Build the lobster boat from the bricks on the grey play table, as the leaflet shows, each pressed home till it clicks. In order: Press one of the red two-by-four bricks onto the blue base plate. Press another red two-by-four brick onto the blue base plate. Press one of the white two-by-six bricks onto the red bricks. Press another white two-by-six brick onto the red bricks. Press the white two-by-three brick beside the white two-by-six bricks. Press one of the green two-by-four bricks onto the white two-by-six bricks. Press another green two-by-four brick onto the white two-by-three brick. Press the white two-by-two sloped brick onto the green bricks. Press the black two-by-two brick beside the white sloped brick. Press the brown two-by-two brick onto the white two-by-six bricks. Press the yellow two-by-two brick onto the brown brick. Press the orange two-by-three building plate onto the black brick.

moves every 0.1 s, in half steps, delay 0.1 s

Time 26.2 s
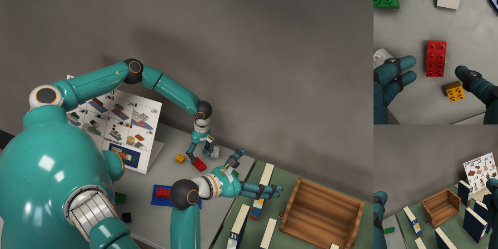C543 R556725451583521552552504415126t500425646i512574647m488574647e506773376 L531844576503600496421500439052t500535645i512466646m488466646e463753590

L499524498503502498500t500496500i500504500m500504500
L496536498505502497500i500505500m500505500
L497540499504502495500t500495500
L499534498t500495500i500505500m500505500
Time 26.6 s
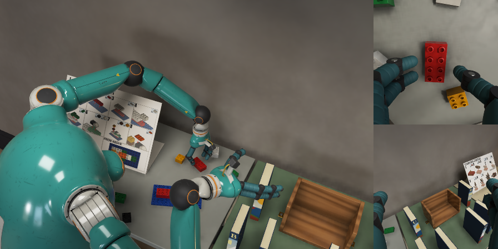C543 R556725451583521552552504415126t500425646i512574647m488574647e506773376 L531849576505600498420502440047t500532645i512469646m488469647e464755589

L500522500501500497500t500495500i500505500m500505500
Lt500495500i500505500m500505500
L500502500t500495500i500505500m500505500
Lt500496500i500505500m500505500
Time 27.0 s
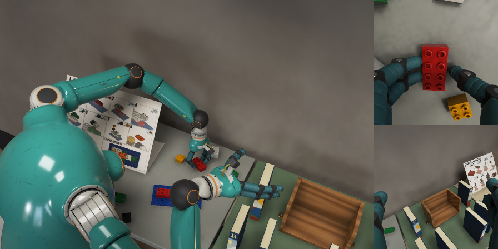C543 R556725451583521552552504415126t500425646i512574647m488574647e506773376 L531854576507600499420504440035t500526645i512474646m488474647e464757589

Lt500496500i500505500m500505500
Lt500501500i500505500m500505500
Lt500488496i500508497m500508497
Lt500476490i500517494m500517494
Lt500466483i500523490m500523490
hold
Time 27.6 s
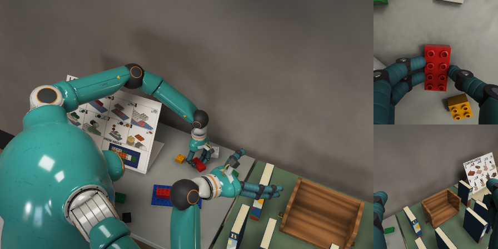C543 R556725451583521552552504415126t500425646i512574647m488574647e506773376 L531854576507600499420505440027t500523645i512479646m488479646e464757589

L500492500i500525490m500525490
L499484498
L498472494502496496500
L493464486502488489500
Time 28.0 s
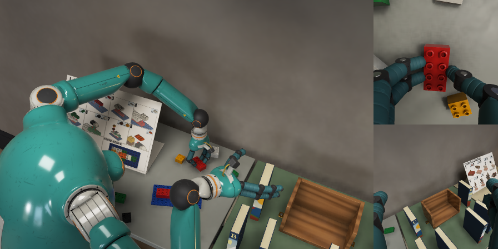C543 R556725451583521552552504415126t500425646i512574647m488574647e506773376 L531853576507600499420505440025t500521644i512479646m488479646e463756589

L487460473504480481500
L478462457502472474500
L473470441498464475500
L468478430493458478500
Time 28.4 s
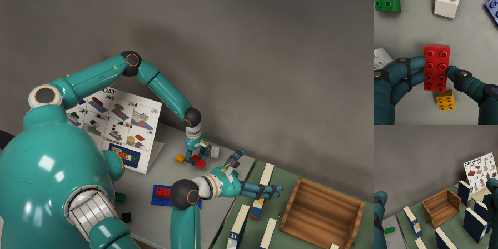C543 R556725451583521552552504415126t500425646i512574647m488574647e506773376 L529844570520598503430516430025t500521644i512479646m488479646e461744592

L465486418489454488500e504480488
L463492412485452496500
L467500414486452504500
L470508419488454515500
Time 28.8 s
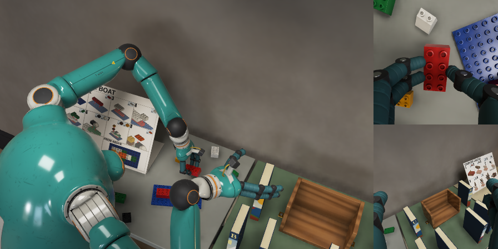C543 R556725451583521552552504415126t500425646i512574647m488574647e506773376 L522840553529596504458517411025t500521644i512479646m488479646e461737589

L474514428491458523500
L480516441494464528500
L485514459497474524500
L490512473498484516500
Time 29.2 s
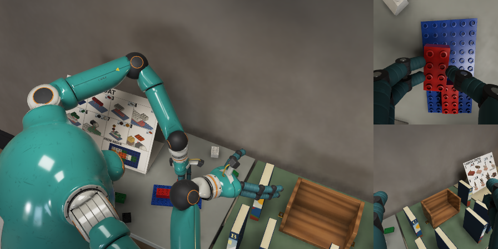C543 R556725451583521552552504415126t500425646i512574647m488574647e506773376 L516842539516599505483508402025t500521644i512479646m488479646e468741580

L496508486498492508500
hold
hold
hold
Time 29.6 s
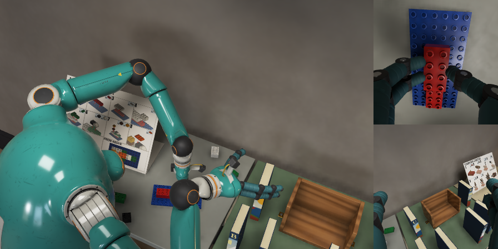C543 R556725451583521552552504415126t500425646i512574647m488574647e506773376 L514845534505600505493505400025t500521644i512479646m488479646e470744577

L498512501502500499500
L496522501501502497500
L496524501
L497518499
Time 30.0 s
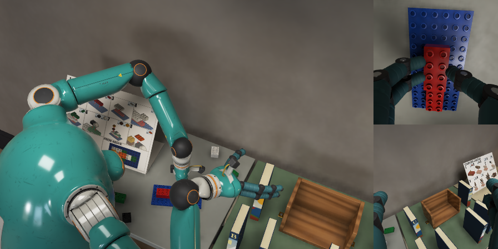C543 R556725451583521552552504415126t500425646i512574647m488574647e506773376 L514846534506600505493506400025t500521644i512479646m488479646e470745577

L500516500
L500514500
L500510500
L500508500
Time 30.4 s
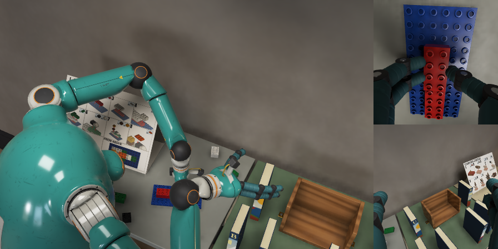C543 R556725451583521552552504415126t500425646i512574647m488574647e506773376 L513851534507600505492505400025t500521644i512479646m488479646e471747577

L500514500503500501500
L499518498504500499500
L499524498506500498500
L498530501506500501500
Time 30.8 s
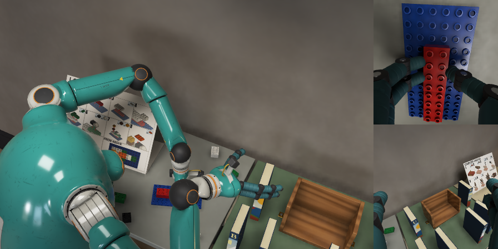C543 R556725451583521552552504415126t500425646i512574647m488574647e506773376 L513852534507600506493507401025t500521644i512479646m488479646e471748576

L498526501
L498524501501500502500
hold
hold
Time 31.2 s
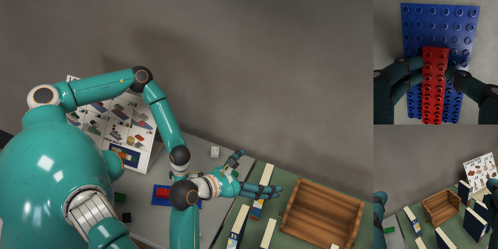C543 R556725451583521552552504415126t500425646i512574647m488574647e506773376 L513853533507599509493509401025t500520643i512478646m488478646e472749574

L499510503500500500500t500477490i500520493m500520493
L498500501502500499500t500492497i500507498m500507498
L498498501t500501500i500499500m500499500
Lt500502500i500498500m500498500
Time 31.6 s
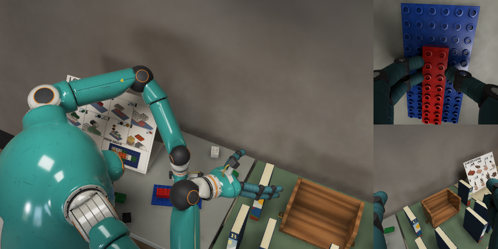C543 R556726451583521552552504415126t500425646i512574647m488574647e506774376 L513853533508599510493510401026t500520643i512477646m488477646e472748574

Lt500503500i500497500m500497500
Lt500503500i500497500m500497500
Lt500507501i500496500m500496500
hold
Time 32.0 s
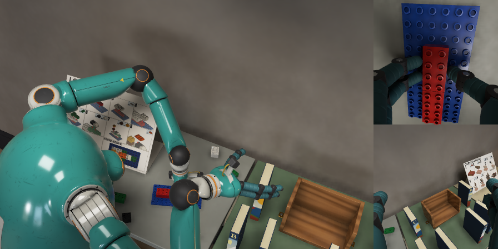C543 R556725451583521552552504415126t500425646i512574647m488574647e506773376 L513852534508599510493511401033t500524644i512474647m488474647e472748574

L500500500t500505501
L500492500t500502501
L500484500t500505501i500495500m500495500e500482500
L499474496497502495500t500505501
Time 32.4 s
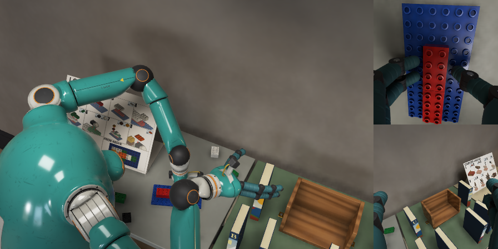C543 R556725451583521552552504415126t500425646i512574647m488574647e506773376 L513852534508599510493511401041t500529645i512471647m488471647e472747574

L498470494493504486500
L500468486488508474500
L499472477484510465500t500501500
L498478465483512461500
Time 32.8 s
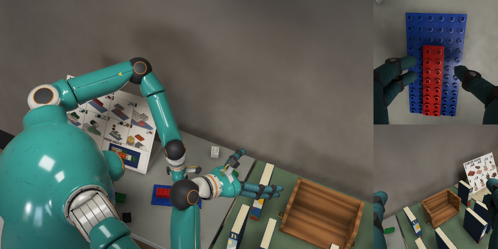C543 R556725451583521552552504415126t500425646i512574647m488574647e506773376 L514846533516599506491508401050t500534646i512467647m488467647e470741577

L500482452485514459500
L502486434491518465500
L506488419498520475500
L510494407504522488500
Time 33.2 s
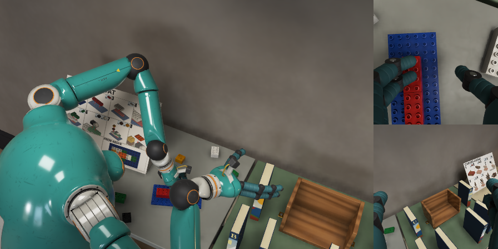C543 R556725451583521552552504415126t500425646i512574647m488574647e506773376 L514841521545589492481501402051t500535646i512467647m488467647e468742581

L510502402507522500500e537498415
L511512408505522511500
L510518421501522516500
L506518443497516514500
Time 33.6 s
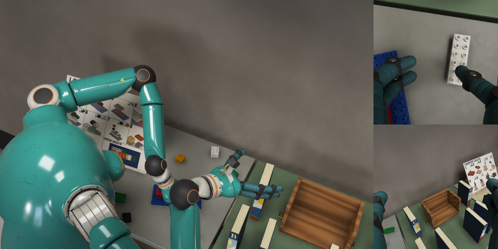C543 R556725451583521552552504415126t500425646i512574647m488574647e506773376 L516841501545589487465504406051t500535646i512467647m488467647e475743566

L506512465497512509500
L503508483
hold
hold
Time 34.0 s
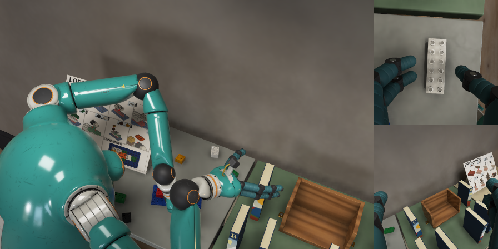C543 R556725451583521552552504415126t500425646i512574647m488574647e506773376 L517844492536591482456500410051t500535646i512467647m488467647e477745559

hold
L502506499504500507500
L503512498509500513500
L507518496514500522500
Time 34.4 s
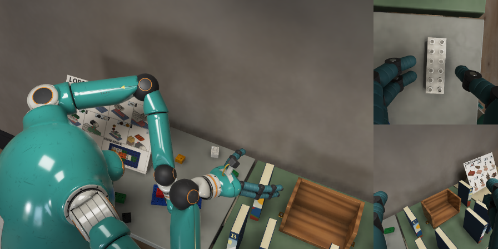C543 R556725451583521552552504415126t500425646i512574647m488574647e506773376 L517845492533593484456500410051t500535646i512467647m488467647e477745558

L507524496519500528500t500496500i500504500m500504500
L506526494520500530500t500495500i500505500m500505500
L503528493518500527500t500495500i500505500m500505500
L502522496512500521500t500495500i500505500m500505500
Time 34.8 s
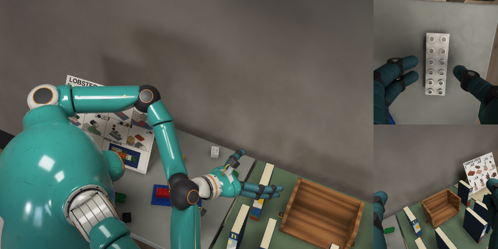C543 R556725451583521552552504415126t500425646i512574647m488574647e506773376 L518850491514599497456504410045t500531646i512470647m488470647e479749548

L502516499508500512500t500494500i500505500m500505500
L500508500t500494500i500505500m500505500
L499504498t500494500i500505500m500505500
L500502500500498500500t500494500i500505500m500505500
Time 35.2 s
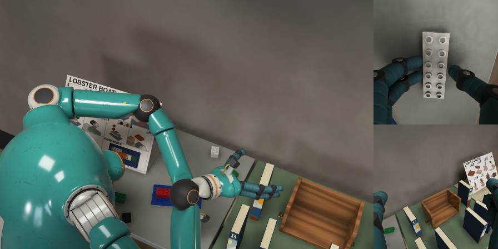C543 R556725451583521552552504415126t500425646i512574647m488574647e506773376 L518853491507600502456505411032t500525646i512475647m488475647e479755543

Lt500494500i500505500m500505500
L500500500t500493498i500505499m500505499
Lt500481492i500514495m500514495
Lt500470484i500523490m500523490
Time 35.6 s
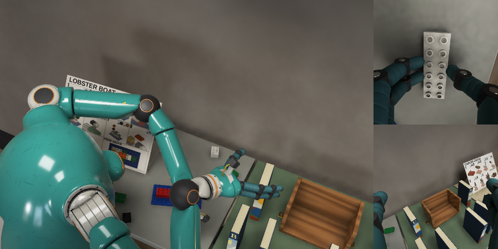C543 R556725451583521552552504415126t500425646i512574647m488574647e506773376 L518853491507600502456505410028t500522646i512477647m488477647e479755543

Lt500468483i500526489m500526489
Lt500468483i500527489m500527489
L500492500
L501484502
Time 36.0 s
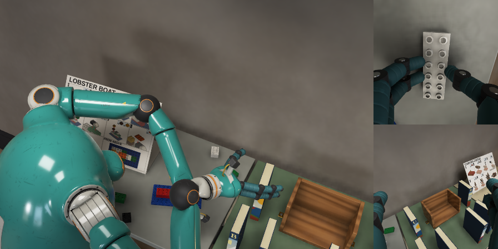C543 R556725451583521552552504415126t500425646i512574647m488574647e506773376 L518853491507600502456505410025t500520645i512478646m488478646e479755543

L498470508498498494500e499462513
L492458517496496486500
L485450536495492477500
L478450553491486472500
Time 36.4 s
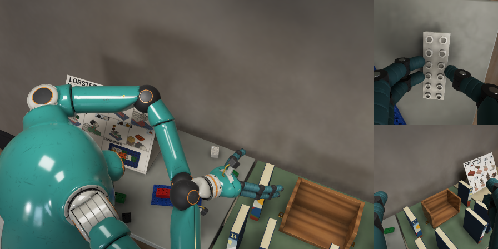C543 R556725451583521552552504415126t500425646i512574647m488574647e506773376 L518847493512599501458506409025t500520645i512478646m488478646e479747546

L473456571488484474500
L468466581488482479500
L465476588491480489500
L465486593493480500500
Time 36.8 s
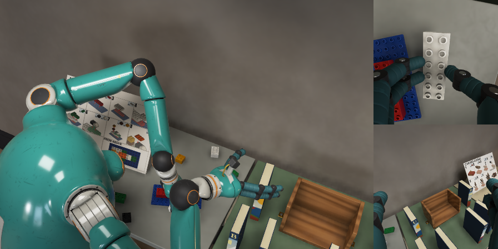C543 R556725451583521552552504415126t500425646i512574647m488574647e506773376 L512837509532595495471505404025t500520645i512478646m488478646e474731561

L468496593498480511500e466480568
L469504590502480521500e472482548
L475510579506482527500e481490529
L480516568508484531500e491504518
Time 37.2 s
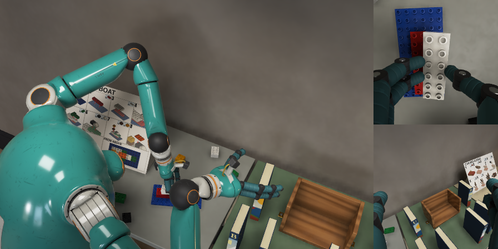C543 R556725451583521552552504415126t500425646i512574647m488574647e506773376 L505837529523597498485502401025t500520645i512478646m488478646e467727576

L486516548508488526500
L490512528505494518500
L496506512504498509500
hold
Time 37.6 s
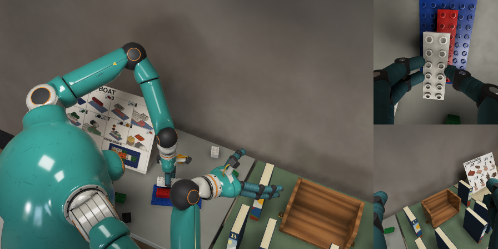C543 R556725451583521552552504415126t500425646i512574647m488574647e506773376 L501839539507600504492504400025t500520645i512478646m488478646e466729579

hold
L499510498502498499500
L499520498503498498500
L499526498
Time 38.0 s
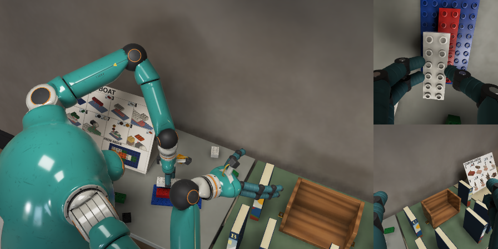C543 R556725451583521552552504415126t500425646i512574647m488574647e506773376 L501841538506600505493506400025t500520645i512478646m488478646e466729578

L500522500502500499500
L500518500
L500512500
L500510500
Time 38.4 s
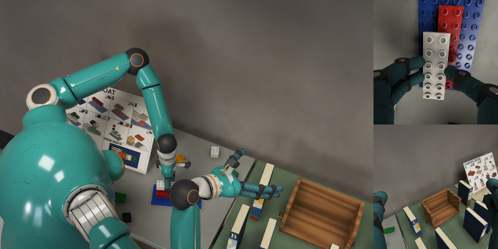C543 R556725451583521552552504415126t500425646i512574647m488574647e506773376 L501845538507600507493507400025t500520645i512478646m488478646e468732577

L500508500502500499500
L500510500506500498500
L501518497511500498500
L501524497514500500500
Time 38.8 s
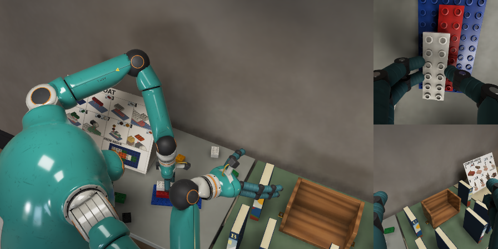C543 R556725451583521552552504415126t500425646i512574647m488574647e506773376 L501846538508599509493510401025t500519645i512478646m488478646e469733576

L501526497517500501500
L500526500513500501500
hold
hold
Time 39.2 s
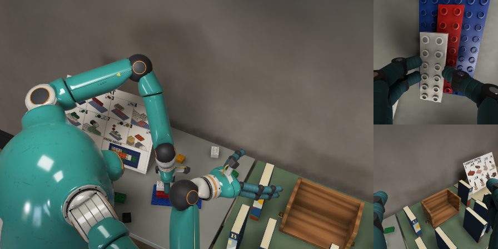C543 R556725451583521552552504415126t500425646i512574647m488574647e506773376 L501847537509598519493519402025t500516642i512474647m488474647e472733569

hold
L499512506487500502500e492504524
L500502507475500502500
L502502506479500502500
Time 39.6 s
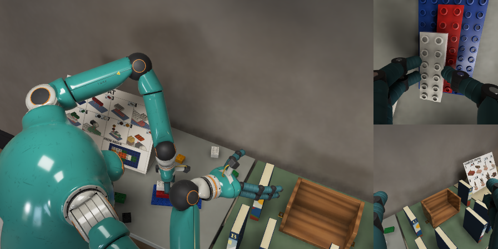C543 R556726451583521552552505415126t500425646i512574647m488574647e506774376 L501847538508599513494513401025t500516642i512474647m488474647e471733570

L502502503491502501500
L503500501
hold
L502504499i500528489m500529488
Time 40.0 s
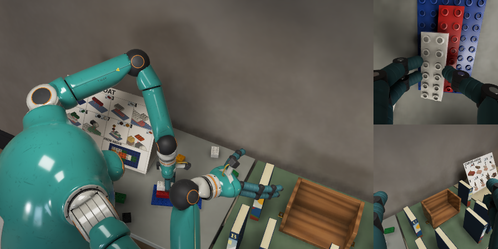C543 R556725451583521552552504415126t500425646i512574647m488574647e506773376 L502847538508600506493507400008t500508640i512484645m488483645e469733576

L500506500t500490496i500513495m500513495
L497508499504500499500t500493498i500510497m500510497
L497512495509500499500t500513511i500488506m500494506
L497508495507500500500t500512510i500488505m500495505
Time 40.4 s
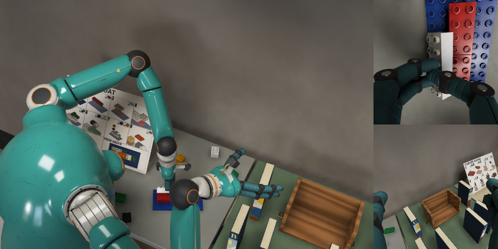C543 R556725451583521552552504415126t500425646i512574647m488574647e506773376 L502848538508599508493509401000t500497636i512495642m488495642e469734575

Lt500509508m500498504
L501502502t500502503m500502501
L500502500t500499501m500504500
R500500500 L500498500t500506501i500506501m500498500
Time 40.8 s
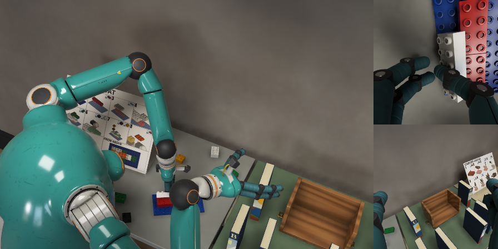C543 R556725451583521552552504415126t500425646i512574647m488574647e506773376 L502849538508599511493511401001t500506645i512484646m488492647e470734573

L499490506
L499482510t500510500i500501500m500492500
L499476513497496499500t500515500i500490500m500485500
L498476516494490499500t500520500i500480500m500479500
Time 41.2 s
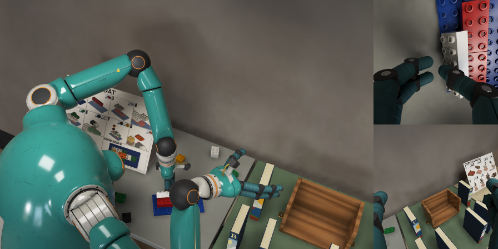C543 R556725451583521552552504415126t500425646i512574647m488574647e506773376 L501846539508599510493511401009t500514646i512488647m488488646e469733574

L498480511492482498500t500525500i500474500m500474500
L499486506490478499500t500526500i500472500m500472500
L501490502486476500500t500527500i500472500m500472500
L500492500486472500500t500527499i500472499m500472499
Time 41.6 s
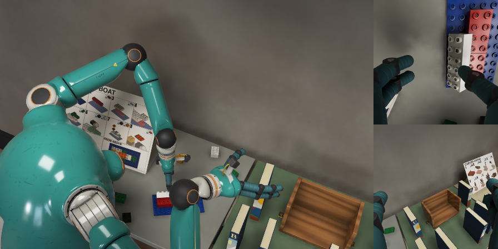C543 R556725451583521552552504415126t500425646i512574647m488574647e506773376 L501842541508600505507504400067t500543646i512459647m488459647e466730579

L500494500487472502500t500519499m500481499
L499496498487472502500
L500498500484472501500t500504500m500496500
L500498500485472503500
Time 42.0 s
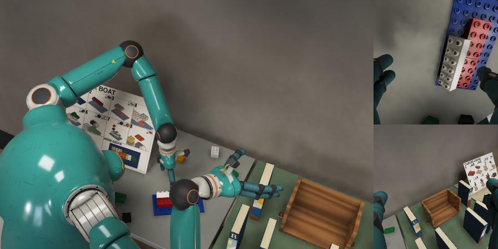C543 R556725451583521552552504415126t500425646i512574647m488574647e506773376 L501841541507600497525495403111t500565645i512436647m488437646e463730585

L500500500485472503500e489504517
L500500500485474503500
L500500500486474504500
L500500500486472504500
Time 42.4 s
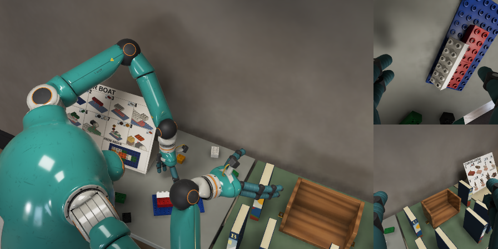C543 R556725451583521552552504415126t500425646i512574647m488574647e506773376 L501840540507599486546484413114t500566646i512435646m488435647e460732589

L500500500487472506500
L500500500486474507500
L500500500486474507500
L500500500486474507500
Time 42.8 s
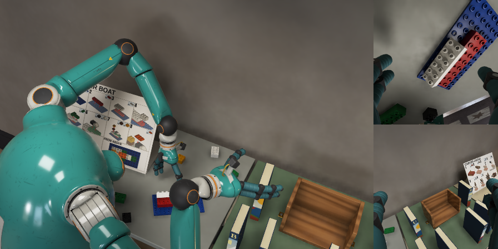C543 R556725451583521552552504415126t500425646i512574647m488574647e506773376 L501840540506597478562479424114t500566646i512435646m488435647e457734593

L500500500486472507500
L500502500487472509500
L500500500487474509500
L500500500485474510500
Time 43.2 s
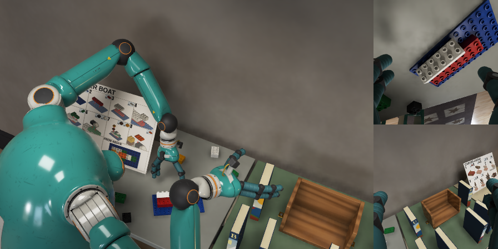C543 R556725451583521552552504415126t500425646i512574647m488574647e506773376 L501840540506595470577476441114t500566646i512435646m488435647e455737597

L500500500485474510500
L500502500486476512500
L500500500486476512500
L499502498486474512500
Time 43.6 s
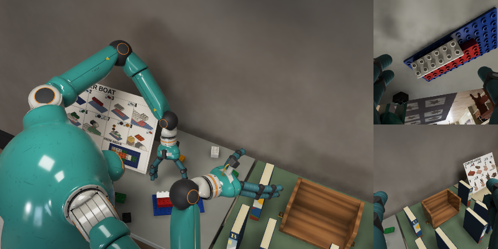C543 R556725451583521552552504415126t500425646i512574647m488574647e506773376 L501840540505591460590478462114t500566646i512435646m488435647e452741601

L499502498486474512500
L500504500487476513500
L500506500486476514500
L500506500486476514500
